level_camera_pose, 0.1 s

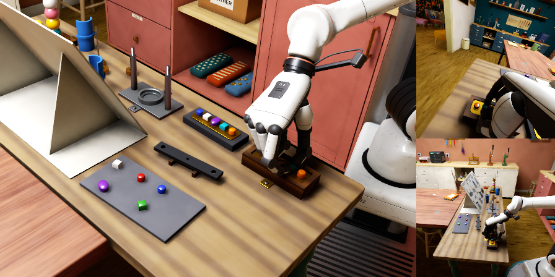R 200 633 723, 22 94 -26, -75 -1 -66, 2, tips 26 49 153, 26 80 156, 9 64 89, -14 61 80, -31 59 72. Camera 1448, 4 61 79, 100 -6 0
R550658431522594474425499434002t500500500i500500500m500500500r500500500l500500500

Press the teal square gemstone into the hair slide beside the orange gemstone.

R551658431522594475425500434000t500499500i500499500r500501500l501500500
